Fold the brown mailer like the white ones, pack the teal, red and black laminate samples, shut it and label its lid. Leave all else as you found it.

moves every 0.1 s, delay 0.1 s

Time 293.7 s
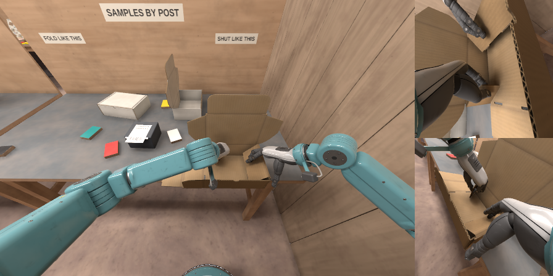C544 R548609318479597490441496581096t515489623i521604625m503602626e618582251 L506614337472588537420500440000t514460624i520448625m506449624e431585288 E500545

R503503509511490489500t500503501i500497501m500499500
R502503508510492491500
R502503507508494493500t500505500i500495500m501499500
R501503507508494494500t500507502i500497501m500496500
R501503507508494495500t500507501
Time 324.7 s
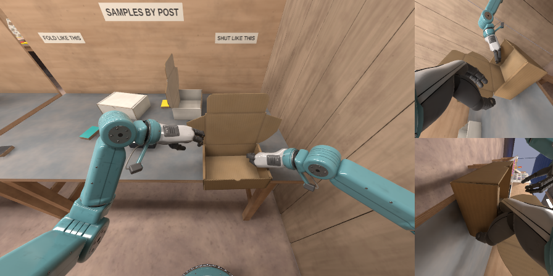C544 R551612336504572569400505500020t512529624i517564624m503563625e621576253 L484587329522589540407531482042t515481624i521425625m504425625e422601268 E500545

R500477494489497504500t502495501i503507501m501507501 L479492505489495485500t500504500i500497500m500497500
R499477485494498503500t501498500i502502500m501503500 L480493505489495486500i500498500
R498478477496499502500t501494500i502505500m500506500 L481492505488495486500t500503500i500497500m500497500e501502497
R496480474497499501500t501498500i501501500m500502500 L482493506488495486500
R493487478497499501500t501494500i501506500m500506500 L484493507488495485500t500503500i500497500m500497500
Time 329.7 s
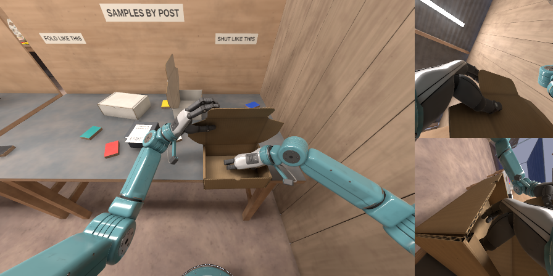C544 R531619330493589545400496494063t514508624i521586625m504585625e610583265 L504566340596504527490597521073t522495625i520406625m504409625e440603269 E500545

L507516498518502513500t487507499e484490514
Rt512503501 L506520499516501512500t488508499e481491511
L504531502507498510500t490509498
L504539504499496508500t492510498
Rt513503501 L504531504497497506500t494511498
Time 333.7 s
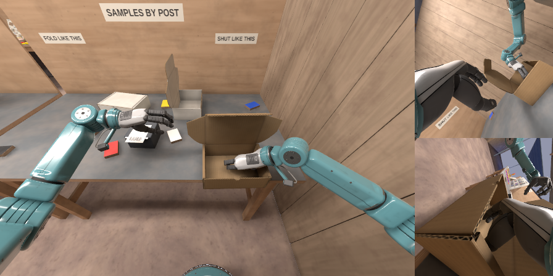C544 R531619330492589545400494494061t510509623i519585625m504585625e610583265 L463580343571565526430570514047t515484624i521422625m504421625e397585272 E500545

L507517519493496509500t500497500i500503500m500505500
L508518519493497509500t499500501i500502501m500504501
L510517518494497508500m500504500
L513516516495498506500t500497500i500504500m500505500
L518516513496499505500t500497500i500503500m500505500
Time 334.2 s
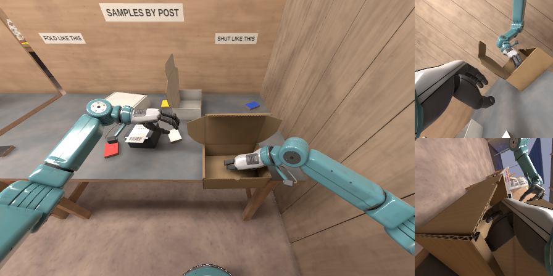C544 R531619330492589545400494494061t510509623i519585625m504585625e610583265 L466588352558579521419559501033t515477624i521430625m504427625e402580279 E500545

L524516511496500505500t501493499i500505499m500502500e515495513
L532516505496501504500t501483496i499511498m500504499
L536514498496503502500t500499500i500501500m500501500
L528510488496506499500t500494499i500504499m500504499
L515505481496508496500t499508502i500495501m500500501
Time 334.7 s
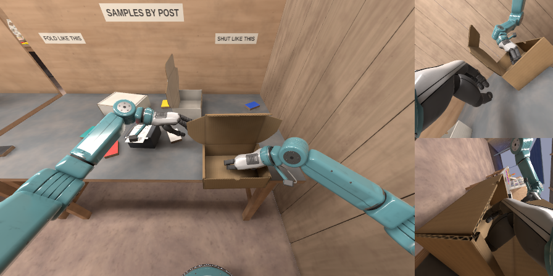C544 R531619330492589545400494494061t510509623i519585625m504585625e610583265 L480596354552584514415553498014t516465622i521439624m504433625e411579285 E500545

L505504477498506496500
L501504476500502496500i500496501
L502504475501501494500i501497501
L506504476502501493500
L512500479503501492500
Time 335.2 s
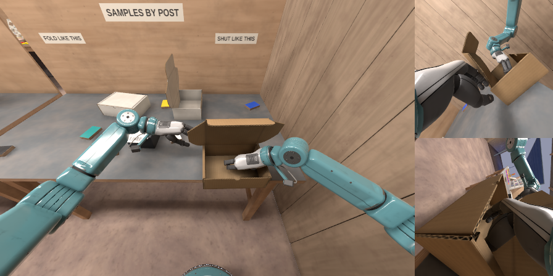C544 R531619330492589545400494494061t510509623i519585625m504585625e611583265 L484598342559580508420559503024t515472624i520434625m504433626e408586279 E500545

L517494483504501492500i501497500e499511488
L522491490504501495500
L525492498504499498500i500497501
L529495507505495500500i500500501
L531499514507490502500i500501500
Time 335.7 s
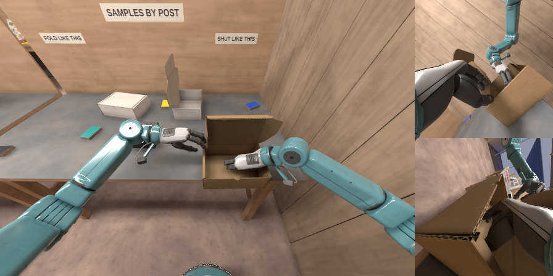C544 R531619330492589545400494494061t510509623i519584625m504585625e611583265 L493595334567573513426567508024t515473624i522432625m504436625e409591274 E500545

L528501520508486503500i500502499m500496501
L522501522508485502500m500496501
L512501516505490501500m500495501
L505501508502496500500
Lm500496501
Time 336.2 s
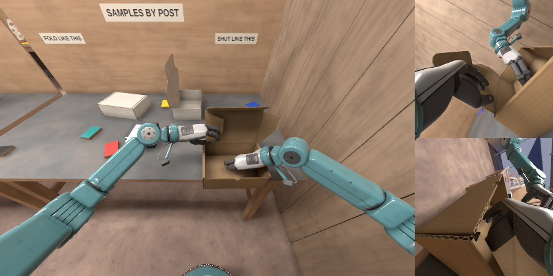C544 R531619330492589545400494494061t510509623i519585625m504585625e610583265 L505594343560572535423564500024t515473624i521433625m504434625e414593276 E500545

Lm500496501
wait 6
Lm499498501
hold
Lm499498502
hold
hold
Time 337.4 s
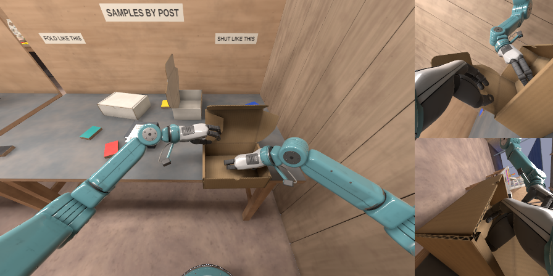C544 R531619330492589545400494494061t510509623i519585625m504585625e610583265 L505594343560572536423564500025t515473624i521433625m504432625e414593276 E500545

Lm499498501
hold
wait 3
L498502501500501500500t500501500i500499500m500497500
L493502492498505499500
L486501483496510498500
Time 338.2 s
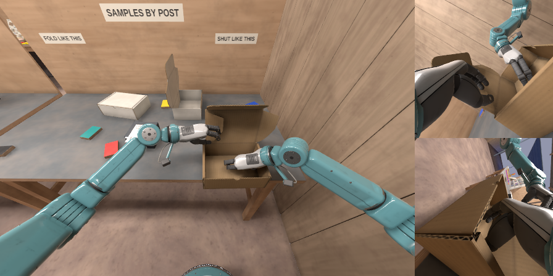C544 R531619330492589545400494494061t510509623i519585625m504585625e610583265 L505594342561571535424564501026t515473624i521433625m503431626e414593275 E500545

L477499480497511498500
R502511501 L472496482499509500500t500503500i500497500m501498500
R503496501 L478496482501506504500
R504477500498501500500t505502501i502497500m500497500 L486496482503504509500t501503500
R506458494t503506501i501494500m500496500 L494494481505501513500t501503500i500498500
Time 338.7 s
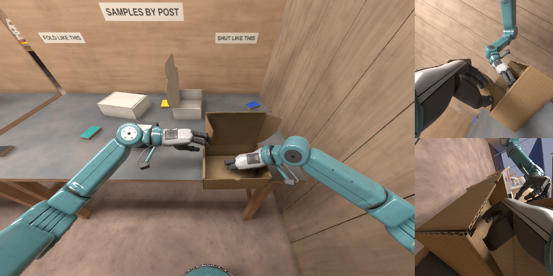C544 R532617329493590543400495494061t514509624i520585625m504585625e611582264 L494592331563573525423563511031t515476624i522430625m504429626e406592270 E500545

R509452486t501511500i500491500m500494500 L498494481506499516500t500503500i500497500m500499499e481480504
R513458484t500502500i500498500m500498500 L502496483505498516500
R518466486498500502500t500504500i500497500m500498500 L503497486505497515500t500502500
R529474491496499506500t500511498i500492499m500495499 L502499492503498509500
R540480498495497510500t500503500i500496500m500495500 L501500497501499503500
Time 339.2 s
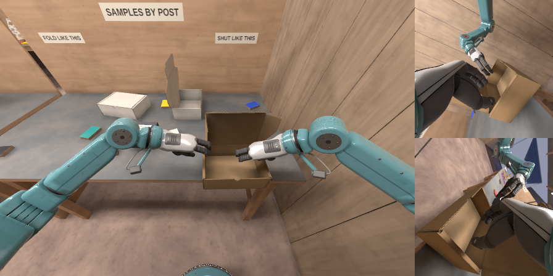C544 R539596323491590542400492495048t515516624i521578625m504580625e618573263 L493590322541584535409539514037t515479624i522427625m504427625e398584272 E500545

R547486505493497513500i500499500m500499500
R549491511493497514500t500505500i500496500m500497500 L503500500500500501500t500503500i500497500m500497500
R549496518493497514500t500500501i500499500m500496500 L514502500501498506500
R548500524493498514500t500505499i500496500m500497500 L526503499502495512500m500497500
R547504529493500514500t500499500i500499500 L531505500503494514500t500504500i500497500m500496500
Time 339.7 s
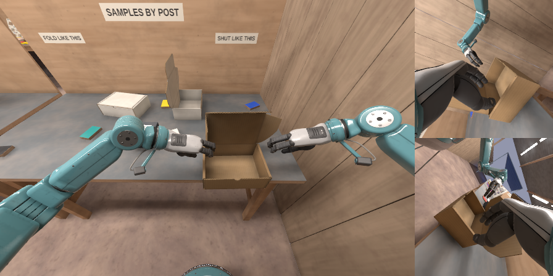C544 R564590328467589530406468492035t515523624i521572625m504574625e626566253 L497591322534587537406532512042t515482624i522425625m504425625e400583275 E500545

R543505532493501513500t500502500i500497500m500496500 L528507501503494513500t500503500
R532505534493500511500 L524509501502494511500t500505500i499495500m500495500
R522506535493500509500t500502500i500497500m500496500 L521509502502495510500t500501500i499499500m500499500
R510505531495500506500t500504499m500499500 L516508502501497507500t500506500i500494500m500495500
R500503525497499502500t501511498i500494499m500497500 L510507501501499504500i500496500
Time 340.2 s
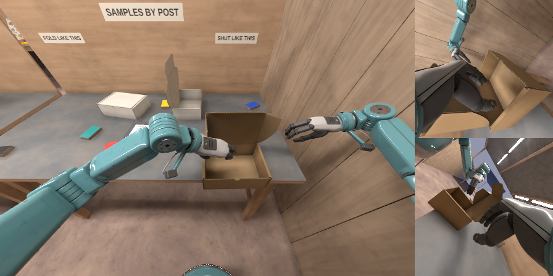C544 R581592344447583520416446498029t515525624i521568625m504569625e616570269 L509595323510590543401510503050t515486624i521421625m504420625e416581286 E500545

R495502521498499500500t500499500i500501500m500501500 L506506501501499502500
R495502520498500500500t500504499i500497499m500498499 L505505501500499502500
R496503521498500501500t499495501i500502501m500500501 L506505501500499502500
R496502517498500501500m500499501 L507508503t500502500i500498500m500498500
Rm500500501 L510516505500500501500
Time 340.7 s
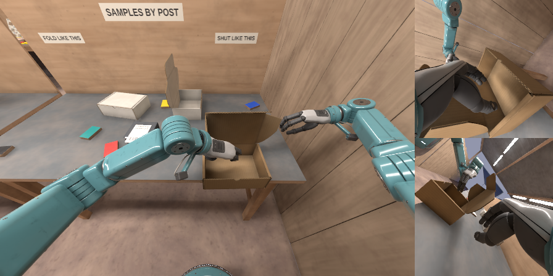C544 R579593356444581516417444499024t515529623i521566625m504568625e602562286 L513598324505590544400506500059t515490624i521417625m504417625e422581288 E500545

L511525508500500501500
L510534512
L505538513
L501534508
L500527503
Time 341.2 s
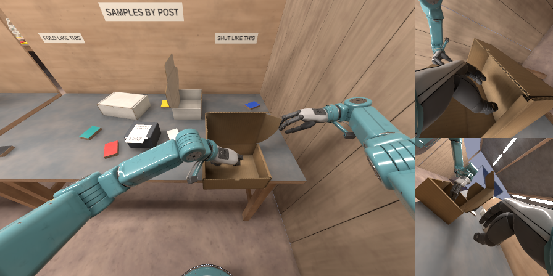C544 R579593357445582516417444499026t515526624i521567625m504568626e598558290 L517614329504590543400504500062t515492624i521415625m504415625e426586286 E500545

L500523501
L500519500
L499515501t502499500
Lt504498501
Lt505497501i502498501
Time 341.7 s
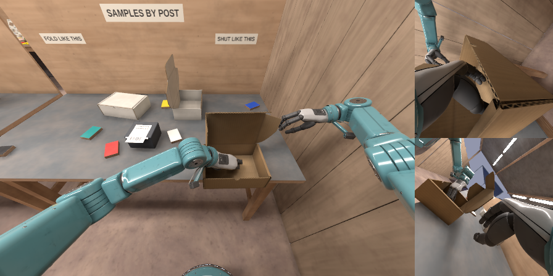C544 R579593357445582516417444499027t515526624i521567625m504568626e599558291 L518619330505589545400505500064t511495624i520416625m504415625e427589284 E500545

L497514502499500501500t506496501
Lt507495501
hold
Lt508495501i503497500
R500501502m500499500
R489506502499499499500 Lt509494501
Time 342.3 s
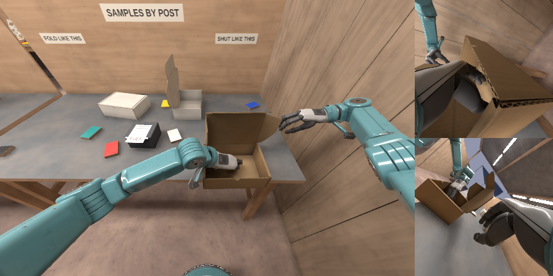C544 R579593357445582516417444499027t515526624i521567625m504568626e599558291 L518619330505589545400505500064t512494624i520415625m504415625e426589284 E500545

R475511500498498498500i500499500
R469513496497497498500t500501500 Lt509494501i502497501
R471510492496495500500
R480507487496494502500 Lt510494501
R491505481497495503500e511512487 Lt510493500
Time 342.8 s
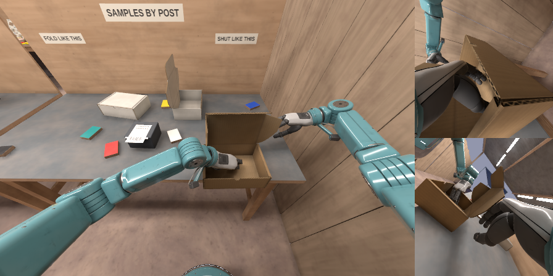C544 R566597354445583508416446497025t515527624i521567625m504567626e600567287 L518619330505589545400505501063t513493625i521415626m504415625e427589284 E500545

R500505477498496504500e517513480 Lt506496500i501499500
R502505476499498505500i501500500 Lt503494500i500502500m500502500
R499504477501499506500i501500500 Lt503490500i500506500m500503500
R495503477503499508500 L498515502t503489500
R489499480503499508500i501501500 Lt503491500i501504500m500501500
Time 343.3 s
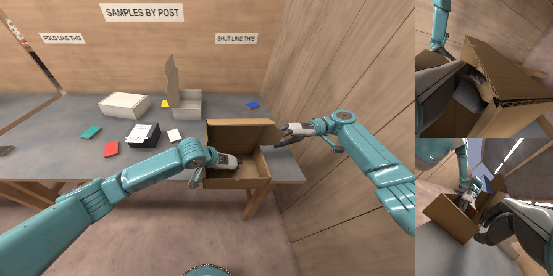C544 R564599341438579505421439493024t515527624i521566625m504567626e607575276 L518619329505589545400505501062t512493624i520416625m504417625e426589284 E500545

R485493485503499507500i501502500 Lt504493500i501502500m500499500
R480491491503499505500 Lt504495500i501501500
R477492496503501503500 Lt504497500i501500500
R474495503505505501500 Lt504499500m500499500
R472498510507509499500i499500500e500506493 Lt505501501i501499500m500499500
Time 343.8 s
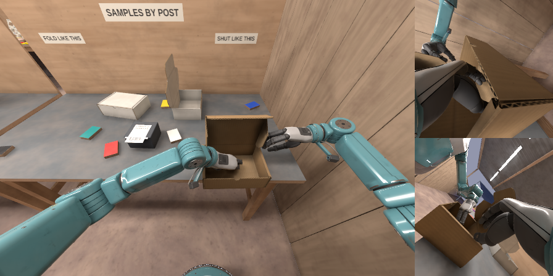C544 R554595335432572511427432490024t515527624i522567625m504564625e610581267 L518619329506589545400506501057t511489623i520417625m504416625e426589284 E500545

R473501517508512498500m500504501e499505495
R477502521508514498500m500505501
R485501518506512499500 Li501499501
R494501510 Lt505502501
Rm500504501
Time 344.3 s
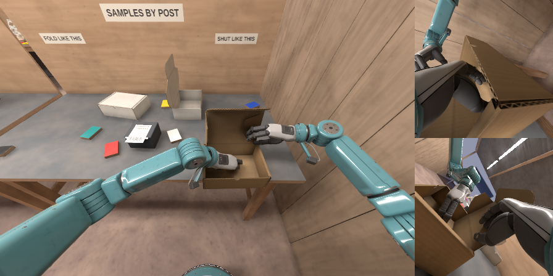C544 R543594343438571533424435497025t515527624i521567625m504567625e609584264 L518619330505589545400506501057t510489624i520416625m504416625e426589284 E500545

Lm500499500
Rm500503501
E510500
E535498
E568495
E597493
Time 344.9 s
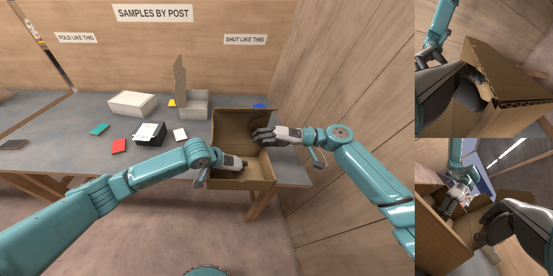C544 R552595339441571538424435503025t515527624i521567625m504568625e612585255 L526619328509589545401506509058t510489624i520417625m504415625e431589290 E505545

E613491
Rm499501501 E611492
E592493
E559496
hold
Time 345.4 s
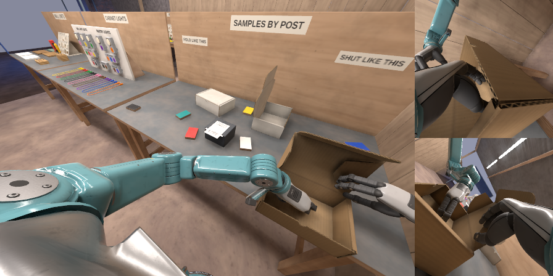C542 R602595295470571563437435543025t515527624i521567625m504567626e608585192 L573620299531589533420506560058t510489624i520417625m504415625e472590316 E536542

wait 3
Rm500501500
hold
hold
Re494509505
Re487518510
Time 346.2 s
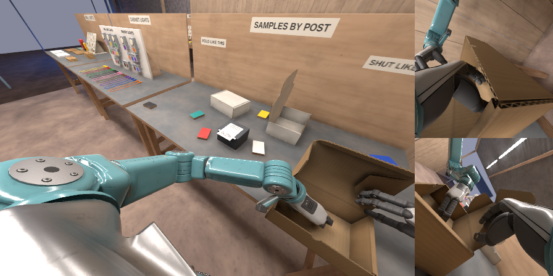C541 R606595288474571565440435547025t515527624i521567625m504567625e605585185 L578620294534589531424506565058t510489624i520417625m504415625e478590318 E540542

Rm500500501e483521514
R501502502500500500500e482520517
Re480519519
Re480518522
Rm500501500e479516524
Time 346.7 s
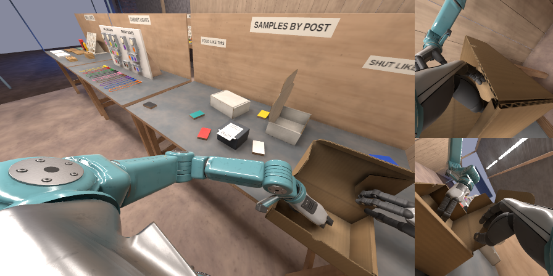C541 R606595288474571566440435546025t515527624i521567625m504567626e597595193 L578620294534589531424506565058t510489624i520417625m504415625e478590318 E540542

Re483511520
hold
R502502501m499501500
hold
hold
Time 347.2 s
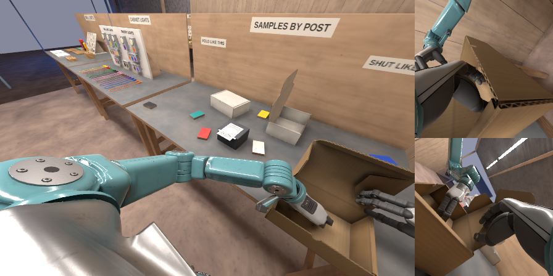C541 R606595288474571566440435546025t515527624i521567625m504568626e591600200 L578620294534589531424506565058t510489624i520417625m504415625e478590318 E540542

hold
E487501
E461503
Rm500499499 E429506
E405509
E398510
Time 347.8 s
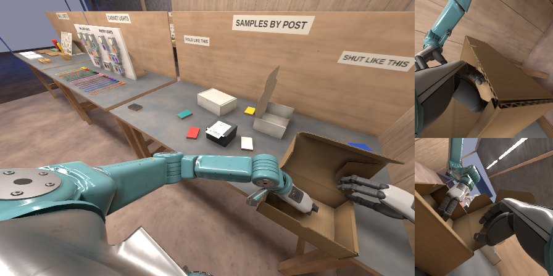C542 R597595302465571561434435538025t515527624i521567625m504568625e594600213 L568620304529589535416506554058t510489624i520417625m504415625e466590314 E532543

Rm500499500 E413508
E445505
hold
hold
hold
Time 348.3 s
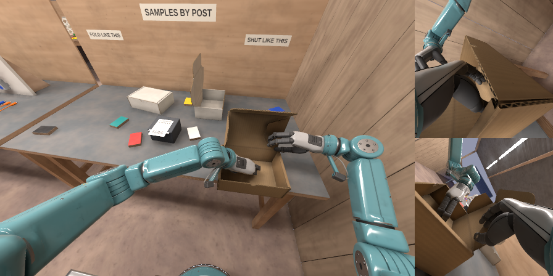C544 R560594336444571542424435508025t515527624i521567625m504567625e593599252 L533619326513589544402506516058t510489624i520417625m504415625e435589294 E509545

Rm500499500
Rm500499501
hold
R501502500499499500500t500499500i500501500m500501501
R506501491498495502500
R512500481497490503500
R521499478498489502500m500501500
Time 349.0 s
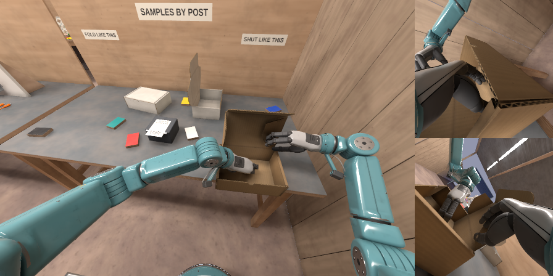C544 R560594334441571539425434506026t515526624i521568625m504567626e593598253 L532619326512589544401506515058t510489624i520417625m504415625e435589294 E508545

R527496479498491500500t500497500i500502500m500503499 L498513503500500502500
R529494478496497497500 L504508504506501501500t505503500i501498500
R527494476494502494500i500502500 L511503506513503500500t504504500i501497500m500499500
R525494476493506491500t500497500i500502500m500503500 L517498508517504499500t503504500i501495500m500497500
R522493477492509490500t500497500i500503500m500503500 L518493511517505499500t502502500i501496500m500498500
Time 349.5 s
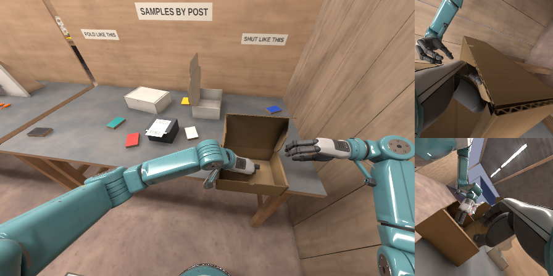C544 R573592321440575529423437503031t515524624i521570625m504570625e602595247 L534619327513584552402504518061t514492624i520417625m504415625e436589293 E508545

R520493478492510489500 L514492518511503499500t501503500i501496500m500497500
R518494480492510489500t500497500i500503500m500502500 L509496525505501499500
R516496480490512493500m500502500 L505499527t500501500i500499500
R514498480489514497500t500497500i500503500m500503500 L504500525500501500500
R514498480488515498500e506499476 L505501527500502500500
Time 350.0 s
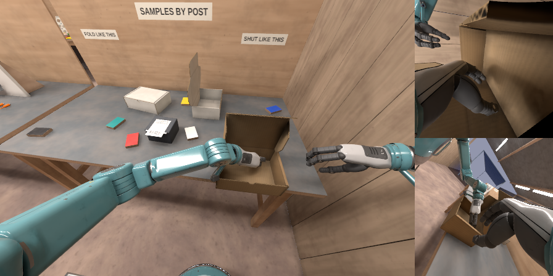C544 R584589309460588526415454527038t515520624i521574625m504574625e612592234 L540616337517574565403502523069t515495624i521411625m504411625e441587295 E508545

R514498480488515498500t500497500i500503500m500503500 L505500530
R514499480488515498500 L504500529500502499500
R514499480488515498500t501497500i500502500m500502500 L503499521
R515498480488515498500i500502500m500502500 L500493499
R515498480488515499500t500497500i500503500m500502500 L497484477500500500500t500498500i500502500m500502500
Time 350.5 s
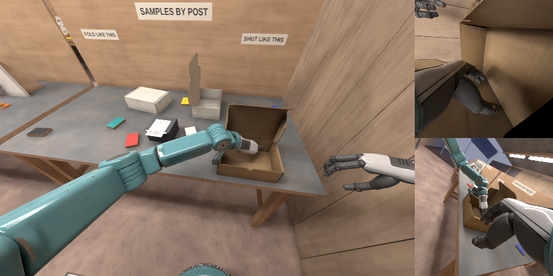C544 R592588297470594516426467559045t515517624i521577625m504577625e615590221 L543616352519575564403502526069t515495624i521411625m504411625e446580300 E508545

R514499480488515498500t500497500m500503500 L493475468496498501500t500494500i500503500
R513499482489514498500i500502500m500502500 L490468469492496502500t500490500i500506500m500503500
R509499489493509499500 L487464473488495503500t500498500i500501500m500500501
R503500496 L483464478486494503500t500494500i500505500m500503500
L473470483486494502500t500502500i500501500m500503500
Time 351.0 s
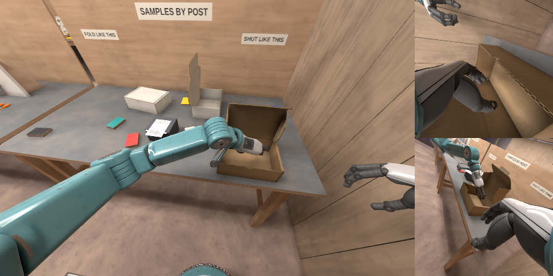C544 R599587288475597504443482580052t515513624i521580625m504580625e617587212 L538602337515581557402503521058t516488624i521416625m504413625e441578301 E508545

L463477488488494501500t499500500i500502500m500503500
L456483492490495501500t500502500m500503500
L454488494492495501500t500499500i500501500
R500500500 L452493497493495500500t500497500i500502500m500501500
L451496500495495500500t500495500i500504500
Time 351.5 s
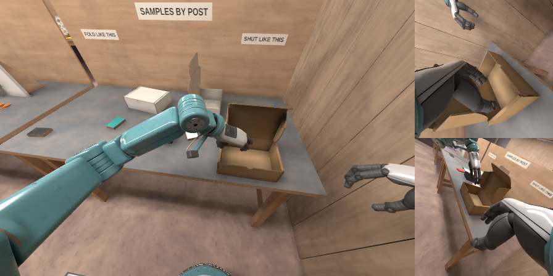C544 R599587287475597504443482580052t515513624i521580625m504580625e617587212 L519591330508591541401504511056t515488624i521418625m504417625e427574302 E508545

L450498505497492500500t500497500i500502500
L450500508498488500500t500501500i500499500e458494485
L450500510499486501500t500504500i500497500m500499500
L449500510499486501500t500505500i500497500
L449500510499486500500t500504500i500497500
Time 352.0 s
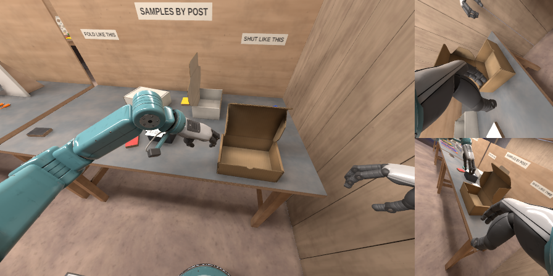C544 R599587287475597504443482580052t515513624i521580625m504580625e617587212 L492589333502593537400505493053t515486624i521419625m504417625e405572294 E508545

L450500510499485500500t500503500m500499500
L450499510499485501500t500502500i500498500m500498500
L450499510499485501500t500502500i500498500
L450500510500484500500t500502500m500498500
L450500510500484500500t500502500i500498500m500498500
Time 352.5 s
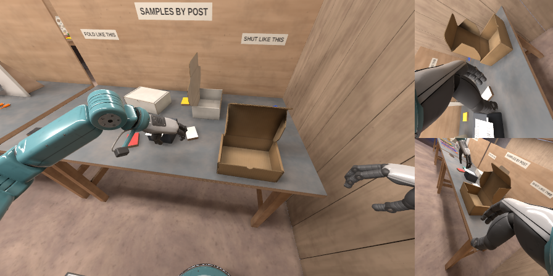C544 R599587287475597504443482580052t515513624i521580625m504580625e617587212 L464589338491593535406504466060t515491624i521416625m504415625e386567282 E508545

L450499510499484501500t500502500
L449499510499484501500t500502500i500498500m500498500
L449500510499484500500
L449500511499484500500t500502500i500498500m500498500
L450500511500484500500
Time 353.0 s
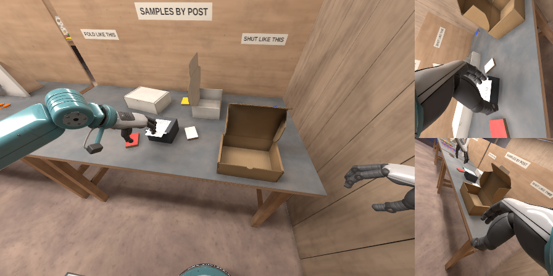C544 R599587287475597504443482580052t515513624i521580625m504580625e617587212 L436589343482594530420503440065t515493624i521413625m504413625e374557268 E508545

L450500510500484501500t500502500i500498500m500498500
L450499510499484501500
L450499510499484500500t500502500i500498500m500498500
L449500510499484500500
L449500510500484501500t500502500i500498500m500498500
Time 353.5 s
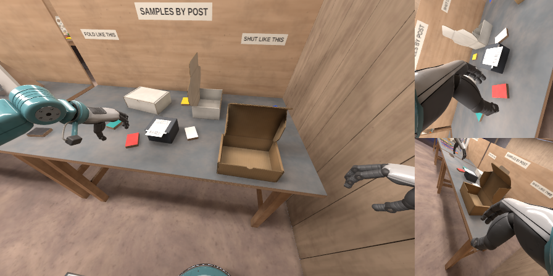C544 R599587287475597504443482580052t515513624i521580625m504580625e617587212 L409589348474594522441502419069t515495624i521411625m504411625e368548259 E508545

L450499511500485501500t500502500
L449500511499485501500t500502500i500498500m500498500
L449500510499485500500
L450500510500485500500t500502500i500498500m500498500
L450499510500485501500
